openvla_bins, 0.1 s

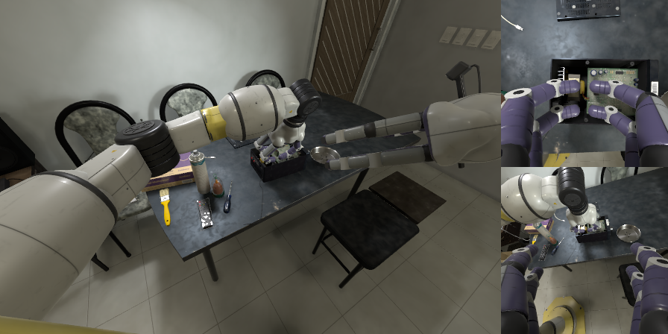R 292 -51 489, -43 7 90, 89 -14 43, 202, tips 29 -117 235, 29 116 235, -29 116 235, -29 -116 235. L 107 -58 898, -18 48 86, 90 -26 34, 17, tips 29 22 210, 29 -21 210, -29 -22 211, -29 21 210. Camera 659, 0 -74 -67

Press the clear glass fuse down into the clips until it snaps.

128 128 128 128 128 128 255 128 128 128 128 128 128 128 128 128 128 128 128 128 130 129 128 128 128 22 128 128 128 128 128 128 128 128 128 128 128 128
